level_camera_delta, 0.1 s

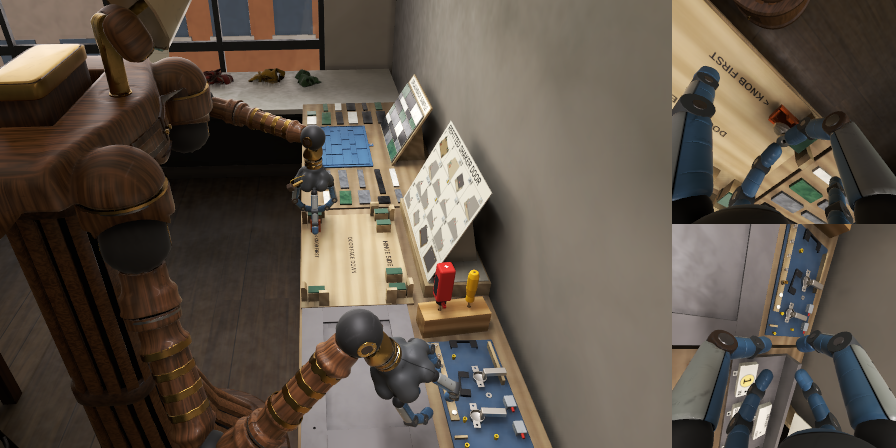R 187 891 679, 54 82 19, 78 -40 -48, 56, tips 0 -38 178, 37 0 179, 0 38 179, -38 0 179. L -81 1011 1538, -1 100 0, -100 -1 -5, 14, tips 0 15 163, 120 0 176, 0 -18 164, -126 0 173. Base. Camera 1097, 0 57 82, 100 1 0

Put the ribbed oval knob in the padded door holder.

R500500500500500500499t500500500i500500500m500500500r500500500 L500512501500500499486t500495496i500500500m498510493r498500498 B500500500
